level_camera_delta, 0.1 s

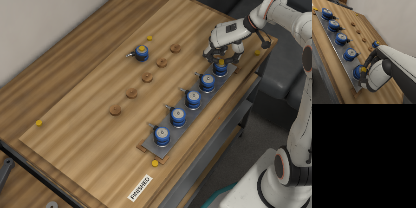R 240 1120 984, 0 100 0, -100 0 10, 6, tips 24 46 154, 25 85 156, 9 61 100, -14 58 89, -30 56 81. Base. Camera 1190, 0 82 58, 100 1 0

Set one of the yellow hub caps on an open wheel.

R500501500500500500501t500499500i500501500m500500500r500499501l500500500
